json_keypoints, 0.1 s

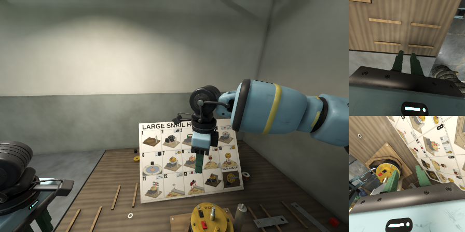R 543 -81 191, 0 1 -100, 96 -29 0, 46. L 397 318 102, 0 1 -100, -100 1 0, 20. Base. Camera 218 0 471, 94 0 -34, 0 -100 0
{"right": {"points": [542.5, -82.4, 311.0, 511.3, -71.9, 190.9, 574.5, -90.8, 191.0]}, "left": {"points": [397.4, 317.2, 222.3, 376.9, 318.3, 102.4, 416.9, 318.0, 102.2]}, "base": [0.0, 0.0, 0.000]}

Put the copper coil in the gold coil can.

{"right": {"points": [537.8, -87.5, 310.6, 507.2, -76.1, 190.5, 569.4, -98.0, 190.6]}, "left": {"points": [397.2, 316.7, 222.3, 376.7, 317.9, 102.4, 416.7, 317.6, 102.2]}, "base": [0.1, -0.2, 0.000]}
